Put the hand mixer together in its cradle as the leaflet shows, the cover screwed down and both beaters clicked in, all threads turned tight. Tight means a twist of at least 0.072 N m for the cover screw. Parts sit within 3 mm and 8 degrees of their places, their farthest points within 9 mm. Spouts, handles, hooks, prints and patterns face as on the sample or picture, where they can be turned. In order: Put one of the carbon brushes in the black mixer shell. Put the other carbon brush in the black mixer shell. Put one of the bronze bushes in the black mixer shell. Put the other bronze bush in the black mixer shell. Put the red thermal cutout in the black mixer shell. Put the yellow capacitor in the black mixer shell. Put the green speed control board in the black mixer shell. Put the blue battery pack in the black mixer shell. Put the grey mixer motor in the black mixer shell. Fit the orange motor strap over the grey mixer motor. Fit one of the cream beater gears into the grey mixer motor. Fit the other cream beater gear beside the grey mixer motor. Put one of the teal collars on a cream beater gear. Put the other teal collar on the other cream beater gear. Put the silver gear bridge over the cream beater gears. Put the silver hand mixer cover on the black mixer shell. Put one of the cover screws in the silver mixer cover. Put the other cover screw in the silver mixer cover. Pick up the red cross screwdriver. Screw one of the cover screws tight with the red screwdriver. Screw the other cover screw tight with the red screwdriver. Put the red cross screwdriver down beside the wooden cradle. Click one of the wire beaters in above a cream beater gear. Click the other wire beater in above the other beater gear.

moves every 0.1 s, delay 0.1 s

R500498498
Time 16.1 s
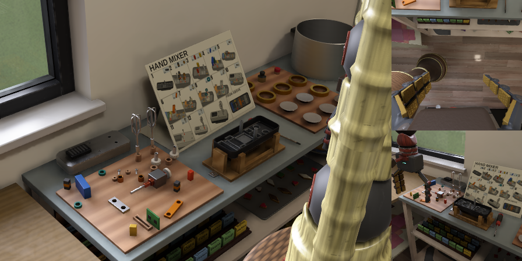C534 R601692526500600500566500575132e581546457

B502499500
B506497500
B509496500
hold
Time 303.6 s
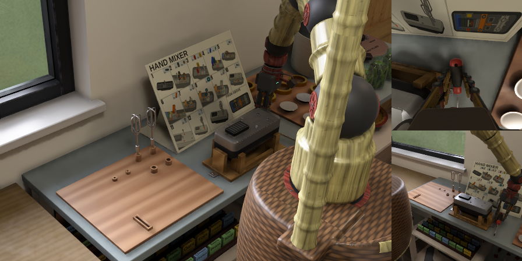C534 R568753647490599486555517582030e578611576

R501454491505497508500
R501453488507496513500
R501455487508495515500
R501459487508495515500
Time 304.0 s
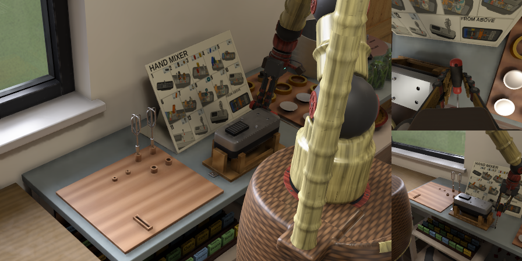C534 R569734643477597494548517586030e584593568

R501462487509495515500
R500462487509495515500
R500461486509494515500
R501460486509494515500
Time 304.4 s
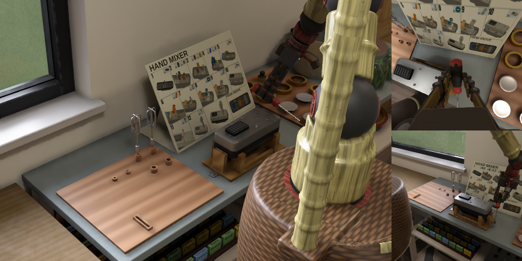C534 R569718638456590504539515591030e591581559

R501462486508495515500
R501464487508495515500
R501470486507494516500
R501474486506494516500
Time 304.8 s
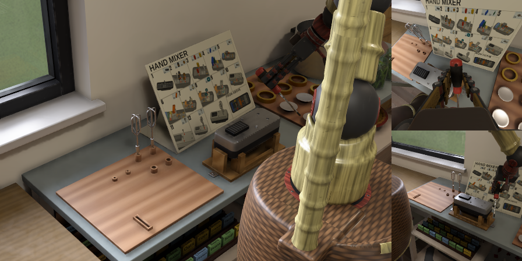C534 R570703633437577510529510595030e598575551

R501479486506495517500
R500481486506495517500
R500484485505494517500
R501486486504494517500
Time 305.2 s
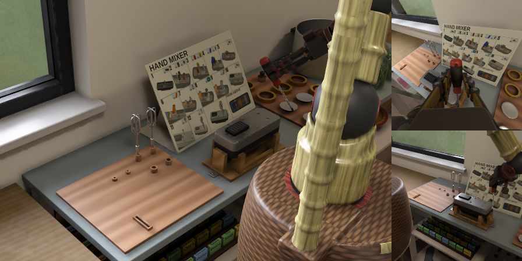C534 R570695627420559510519508598030e605578550

R501487486504495517500
R501488486504495517500
R501488485504494517500
R502489485504494517500
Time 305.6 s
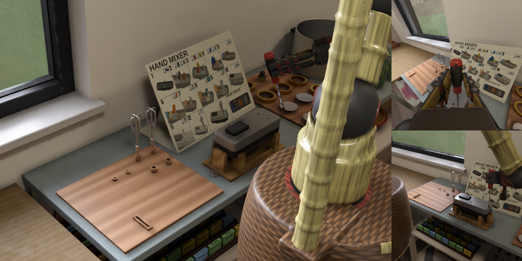C534 R571690622407536506509506599030e611586553

R501491485504495517500
R501494486504496516500
R501500489503496513500
R500506491502496510500
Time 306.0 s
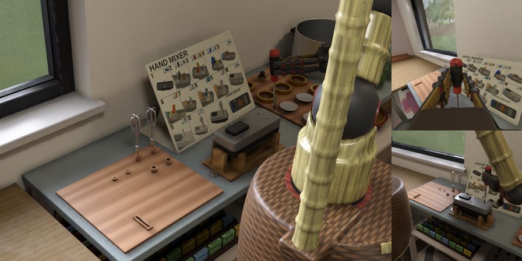C534 R572687616401513501501502600030e615596557

R500511494501498506500
R500512497
R500506498
hold
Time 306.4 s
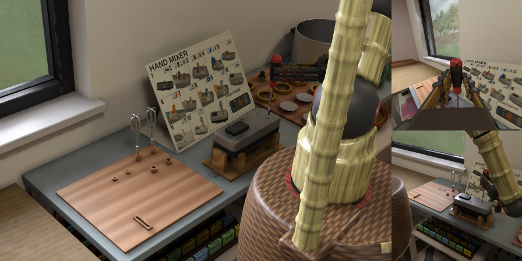C534 R572692615400506498498501600030e617603559

hold
hold
hold
hold
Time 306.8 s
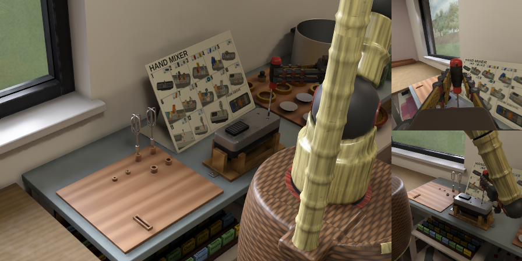C534 R572692615400506498498501600030e617602559

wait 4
R499499498501500500500
R499502498
R499504499501500500500
R499504499501500499500
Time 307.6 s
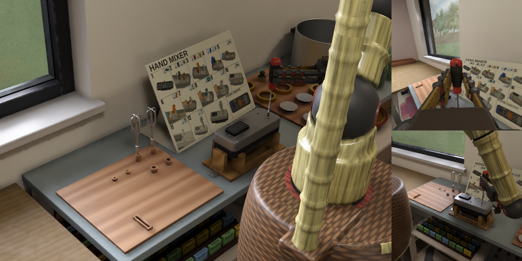C534 R571693615400506498498500600030e617603559

R499503499
R500503498
R500504498
R500504498
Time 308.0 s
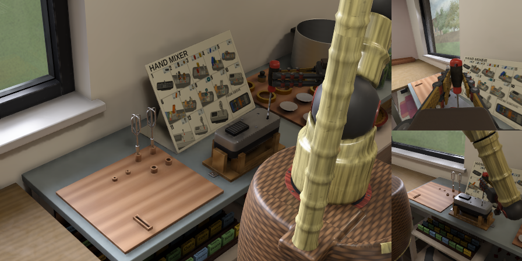C534 R571696615400507498498500600030e617605560

R500504498
R500504498
R500504499
R500504499
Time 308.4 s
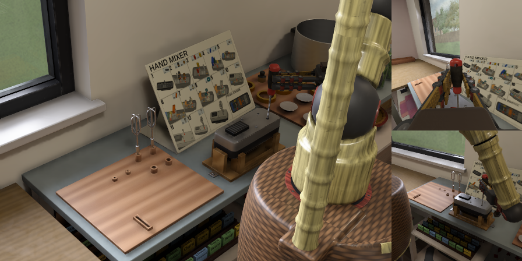C534 R571698615400507498498500600030e617606560

R500504498
R500504498
R500504498
R500503499
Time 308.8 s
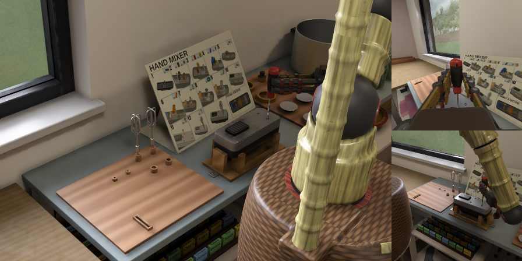C534 R571701615400507498498500600030e617609561

R500503499
R500504498
R500504498
R499498498
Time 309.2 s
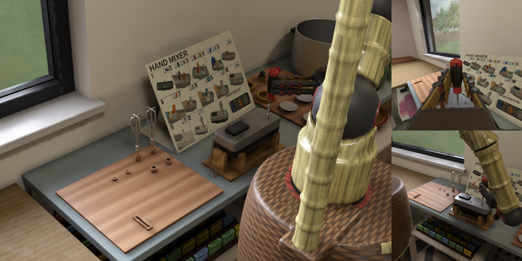C534 R571702615400507498498500600030e617610561

hold
hold
hold
hold
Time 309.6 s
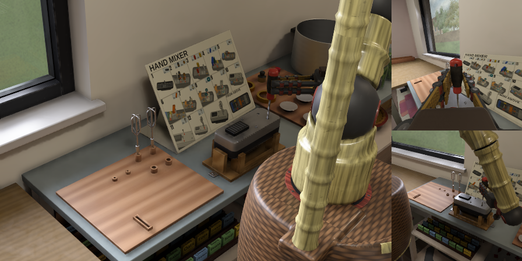C534 R571702615400507498498500600030e617610561

hold
R500498498500500500523
hold
hold
hold
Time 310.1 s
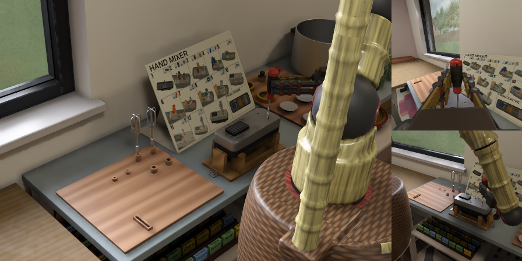C534 R571702615400507498498500600032e617610561

hold
hold
hold
hold
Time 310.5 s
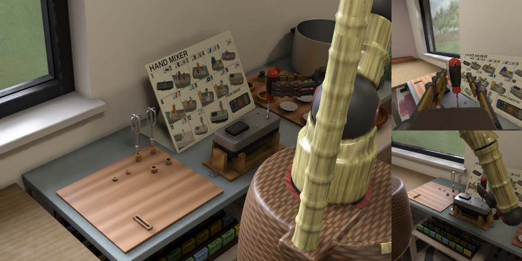C534 R571702615400507498498500600054e617610561

hold
hold
hold
R500498498500500498500
R500498498500500494500
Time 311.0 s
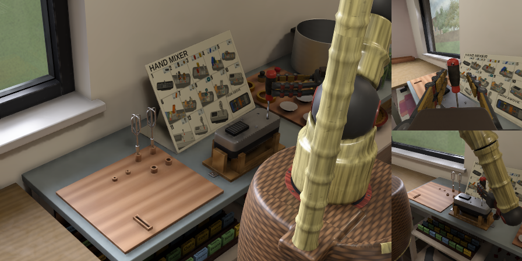C534 R571702615400508498498500600054e617609561

R500496499500500490500
R499496499500500487500
R499496498500500484500
R499496498500500483500
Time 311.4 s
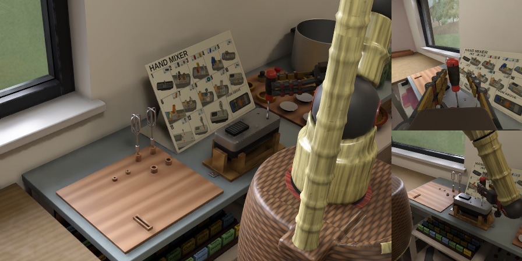C534 R571701615403523499498500600054e614598557

R499496499500500482500
R498497498500499481500
R498496499500499481500
R499496499500500482500
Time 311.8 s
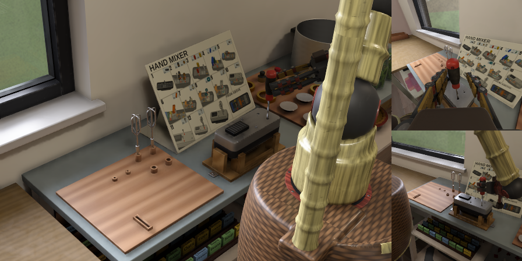C534 R570701615412548498498500600054e607584552

R499496498500500482500
R499497498499500481500
R498497499499500481500
R498497499500500482500
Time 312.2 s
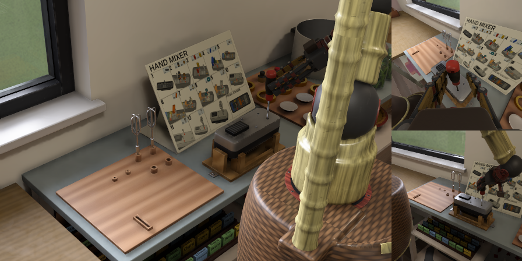C534 R570700615429570499499500600054e599573546

R498497498500499482500
R498497498500500482500
R498497499500500482500
R498498498500500482500
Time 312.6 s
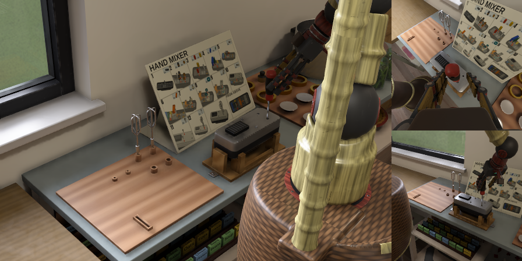C534 R569700615450586499498500600054e590565541

R498497499500500483500
R498498499500500483500
R499498498499500483500
R498498498499500483500
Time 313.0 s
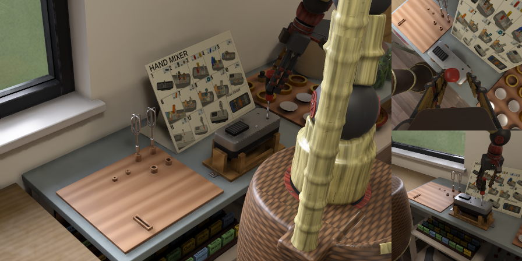C534 R568699615473596500498500600054e581560538

R498498499500500484500
R499499498500500486500
R500498498500500490500
R500498498500500493500
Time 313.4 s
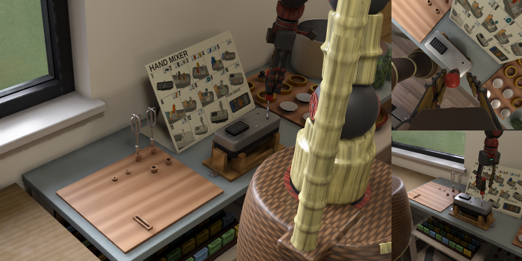C534 R567699615495600500498500600054e575559538

R500498498
hold
hold
hold
hold
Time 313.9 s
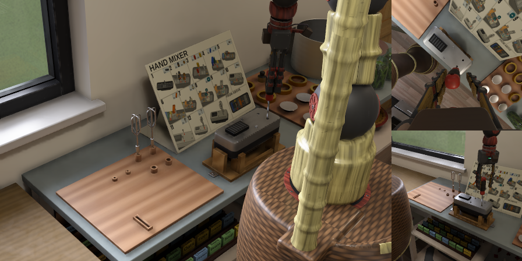C534 R567699615499600500498500600054e574559538

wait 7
R501498497502500500500
R501498496503500500500
R501498495503500500500
R501498495502500500500
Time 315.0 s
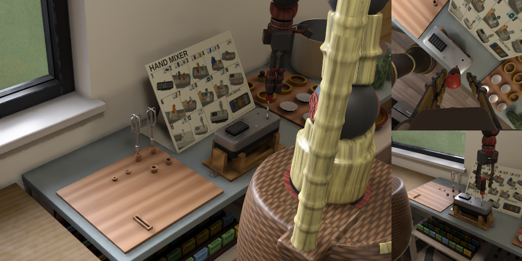C534 R567699614499600502498498600054e574558536

hold
R501499498501500500500
R500499499
hold
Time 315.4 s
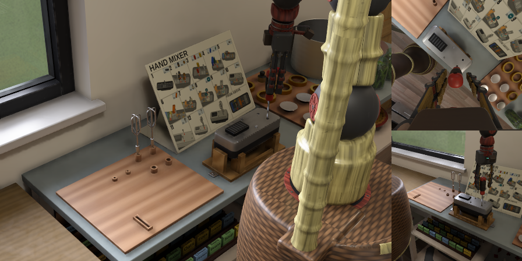C534 R568699613499600504498496600054e574557535

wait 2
R500498498500500500460
R500498498500500500460
R500498499500500500460
hold
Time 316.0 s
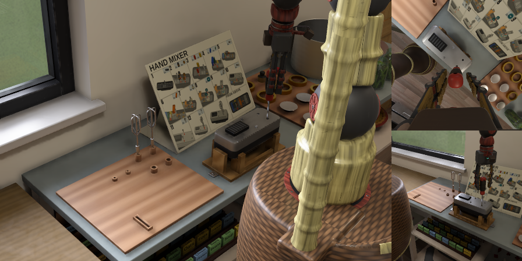C534 R567699613499600504498496600049e574557535

R501498498500500500460
R501498498500500500460
hold
hold
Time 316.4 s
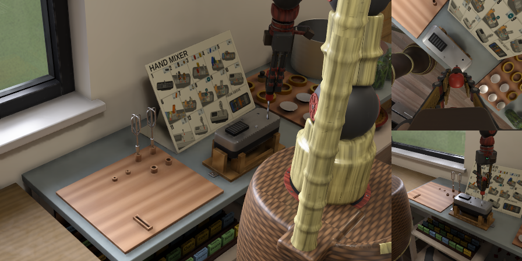C534 R568699613499600504498496600031e574557535

hold
hold
hold
hold
